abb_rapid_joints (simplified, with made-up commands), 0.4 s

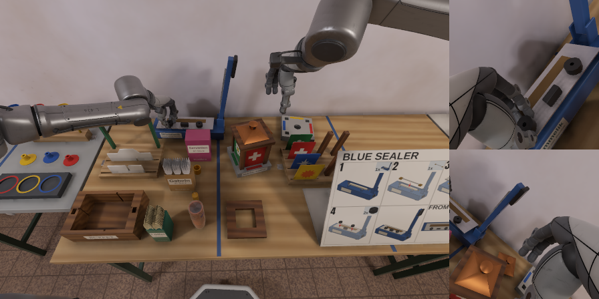R joints 85 61 -65 113 -111 76 -117, 583 -114 323, 0 0 -100, 98 19 0, 64, tips 12 11 134, 26 91 135, 7 91 136, -11 43 71. L joints 61 57 -78 94 51 -41 45, 733 250 84, -1 1 -100, -93 37 2, 18, tips 16 -35 134, 26 -68 135, 6 -70 135, -11 -44 64. Torso joints 761. Base. Head 2 50. Camera 133 5 654, 64 3 -77, 4 -100 0
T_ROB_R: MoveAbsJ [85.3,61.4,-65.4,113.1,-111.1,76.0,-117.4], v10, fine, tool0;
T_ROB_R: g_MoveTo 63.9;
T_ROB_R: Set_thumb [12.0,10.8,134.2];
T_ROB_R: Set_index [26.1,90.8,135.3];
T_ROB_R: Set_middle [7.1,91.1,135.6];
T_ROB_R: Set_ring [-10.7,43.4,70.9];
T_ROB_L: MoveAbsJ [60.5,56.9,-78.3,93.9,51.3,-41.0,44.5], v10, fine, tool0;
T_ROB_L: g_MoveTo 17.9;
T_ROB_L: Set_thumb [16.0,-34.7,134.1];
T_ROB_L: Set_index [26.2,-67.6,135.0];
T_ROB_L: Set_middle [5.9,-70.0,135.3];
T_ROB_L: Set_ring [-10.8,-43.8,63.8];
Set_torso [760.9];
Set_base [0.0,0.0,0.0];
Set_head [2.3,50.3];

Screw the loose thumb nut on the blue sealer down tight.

T_ROB_R: MoveAbsJ [85.4,61.3,-65.5,113.0,-111.1,76.1,-117.5], v10, fine, tool0;
T_ROB_R: g_MoveTo 64.3;
T_ROB_R: Set_thumb [11.6,10.2,134.1];
T_ROB_R: Set_index [26.0,90.9,135.4];
T_ROB_R: Set_middle [7.1,91.3,135.6];
T_ROB_R: Set_ring [-10.7,43.3,70.3];
T_ROB_L: MoveAbsJ [66.5,55.6,-78.6,82.1,100.0,-37.5,-24.2], v150, fine, tool0;
T_ROB_L: g_MoveTo 3.1;
T_ROB_L: Set_thumb [17.0,-55.7,127.0];
T_ROB_L: Set_index [24.6,-58.4,132.2];
T_ROB_L: Set_middle [5.9,-58.2,131.2];
T_ROB_L: Set_ring [-10.8,-45.4,60.8];
Set_base [-0.1,0.1,0.0];
